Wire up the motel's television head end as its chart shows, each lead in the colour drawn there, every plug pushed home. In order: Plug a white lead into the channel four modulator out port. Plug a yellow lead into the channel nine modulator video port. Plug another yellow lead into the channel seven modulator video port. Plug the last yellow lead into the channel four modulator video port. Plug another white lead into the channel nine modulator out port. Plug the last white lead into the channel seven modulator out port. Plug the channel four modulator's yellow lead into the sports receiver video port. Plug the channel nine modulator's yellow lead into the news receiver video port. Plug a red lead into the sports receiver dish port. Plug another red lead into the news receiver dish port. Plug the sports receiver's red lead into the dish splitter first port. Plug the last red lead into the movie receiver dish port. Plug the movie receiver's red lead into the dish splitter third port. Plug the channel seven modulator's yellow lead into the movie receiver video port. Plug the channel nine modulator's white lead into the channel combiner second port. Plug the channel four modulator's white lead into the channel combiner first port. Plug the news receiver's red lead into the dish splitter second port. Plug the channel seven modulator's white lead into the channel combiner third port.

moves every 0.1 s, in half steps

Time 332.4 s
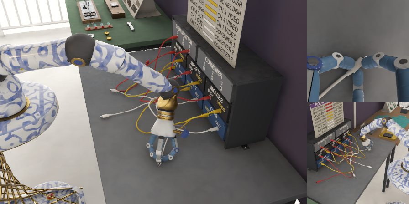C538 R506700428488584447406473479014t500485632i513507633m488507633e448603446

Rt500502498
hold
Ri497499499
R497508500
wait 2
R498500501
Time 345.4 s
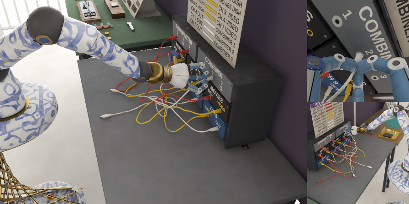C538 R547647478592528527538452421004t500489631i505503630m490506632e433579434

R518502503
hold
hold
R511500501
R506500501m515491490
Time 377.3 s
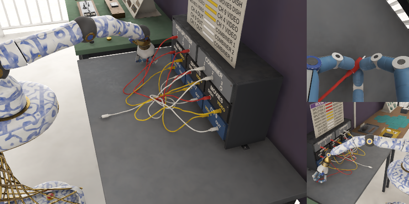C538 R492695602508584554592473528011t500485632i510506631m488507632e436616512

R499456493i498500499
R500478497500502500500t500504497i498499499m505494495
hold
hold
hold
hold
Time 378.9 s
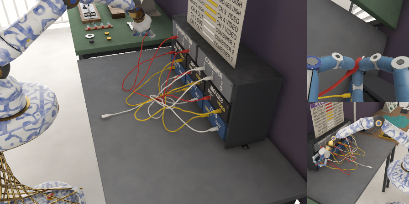C538 R492654595525578558594466505010t500485632i510505631m488507632e428581502

R498396457509532492500i497499498m508491492
R498408442509538492500t500507496i498499499
R495434429506540495500
R493472417501536502500t500507495
R494504409496532508500
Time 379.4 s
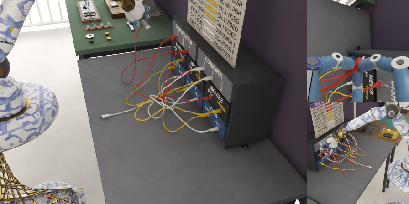C538 R491637576545574551589464472010t500485632i509505630m488507632e410559495

R496520404495528512500
R496522402496526511500i500499501
R501520395499530506500
R521514397503536497500
R556506417507542486500
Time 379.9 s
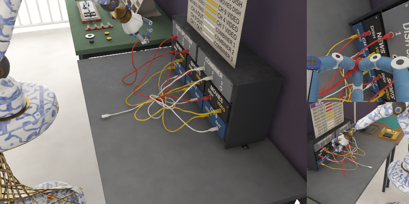C538 R494641549556574537578468446010t500485632i509505631m488507632e402552489

R586506447509542480500
R597514479508538478500
R592520501505530478500
R576522513502518480500
R561520514500508484500
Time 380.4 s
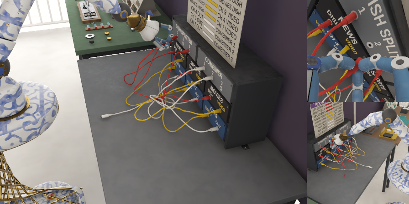C538 R518645545575561524555461426010t500485632i509505631m488507632e405563505

R546516511499504490500
R530514511i501500501
R514508507
Rt500505496i502501501m506493494
hold
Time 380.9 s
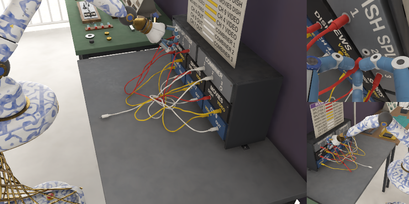C538 R523647546578559523553460425011t500485632i510505631m488507632e409569510

hold
Rm506494494
R501500502
R505500503
R512502505
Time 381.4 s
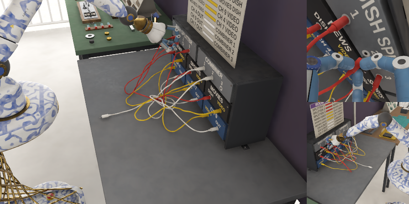C538 R524647547578559523553459425012t500485632i511506632m488507632e409569510

R515504506
R513504503
R510504499
R507506496
R506506498
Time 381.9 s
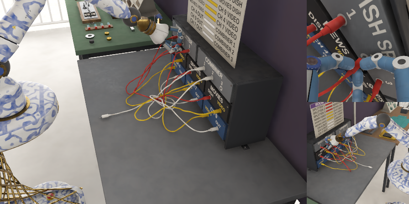C538 R527649547578559523553459425012t500485631i511506632m488507632e412571510

R504502499t500505498i497499498m505494496
R506504498t500505497m506494495
R507504496t500506497i496498497m507493495
R507504496t500506496i495498497m508493494
R509506498t500507496i495498498
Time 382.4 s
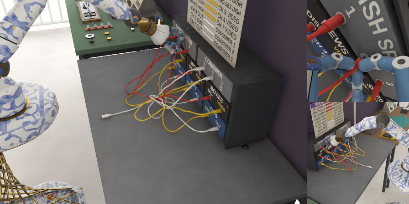C538 R528649547578559523553459425010t500485632i509505629m488506632e413572510

R507502499502500493500t500507495m508493493
R503498500504500483500i498499501
R501496502506500479500
R501494502508500478500e490508519
R501492502506500476500
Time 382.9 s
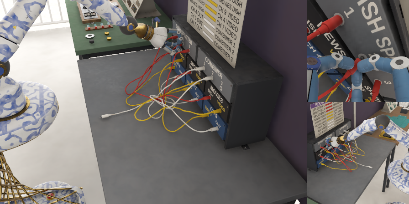C538 R528649547586545525546455423009t500485632i507504629m487505632e412573512

R501492502506500476500i500500501
R501490502508500475500
R503490503506500476500i497499497m508495494
R503492503504500483500
R506494501
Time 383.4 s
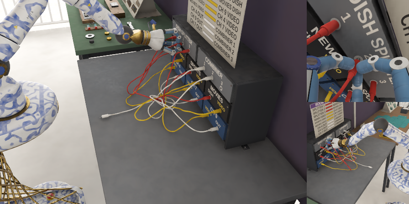C538 R528647547592528527538452421008t500485631i506503628m487506632e410577517

R507496502i500500501m508493494
R508496504502500499500
hold
R508500501
R508500501
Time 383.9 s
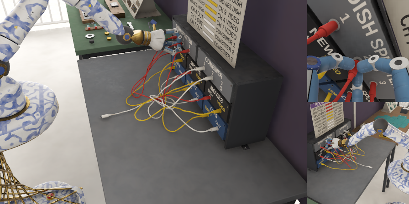C538 R529647547592528527538452421008t500485631i506504629m487506631e411577517

Rt500506497i499499499m508494495
hold
hold
Rt500508496i497498497m510493493
R506496501t500508495i496497495m511492492
hold
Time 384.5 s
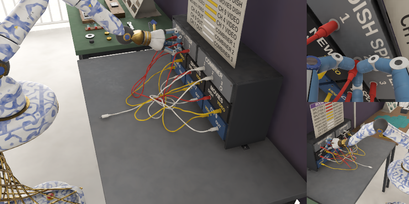C538 R529647547592528527538452421008t500485631i506503628m487506631e411577517

R510496502
R511498501
R513500500i496497497
hold
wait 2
R507498499
